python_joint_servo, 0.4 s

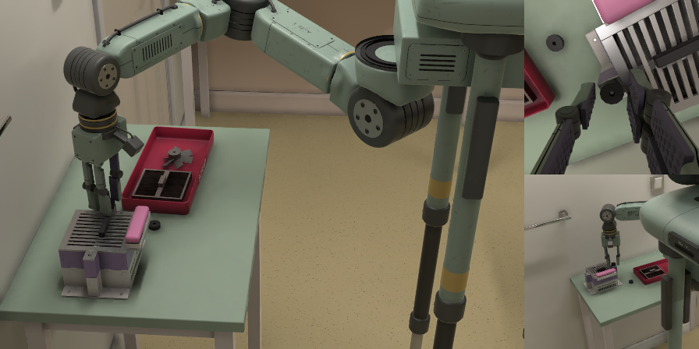R joints 45 103 -87 104 103 -89 85, 714 72 840, 0 1 -100, 44 90 1, 31. Torso joints 582. Base. Camera 328 1284 1690, 8 -84 -54, -100 -9 0
arm.servo_j([0.779, 1.794, -1.527, 1.810, 1.802, -1.555, 1.487])
arm.gripper.move(0.031)
torso.move(0.582)
base.move(0.000, 0.000, 0.000)

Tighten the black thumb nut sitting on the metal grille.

arm.servo_j([0.770, 1.732, -1.479, 1.804, 1.753, -1.617, 0.524])
